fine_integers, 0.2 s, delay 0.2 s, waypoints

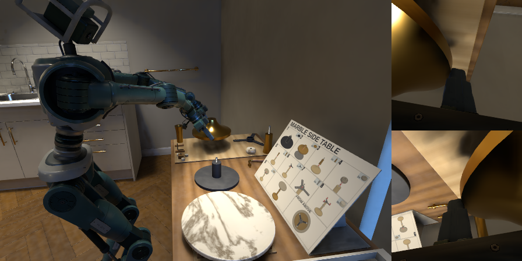R 600 54 116, 52 -28 -81, 43 90 -3, 0. L 694 282 118, 54 -20 -82, 40 92 4, 0. Base. Camera 152 -922 559, 32 88 -35, 93 -36 -4
60022,5426,11553,5450,24619,-2244,0,69351,28165,11756,5347,24783,-1196,0,0,0,0

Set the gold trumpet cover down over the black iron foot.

60038,6945,12874,5092,24715,-1677,0,68935,26257,12774,5614,24657,-1567,0,6,-16,-6
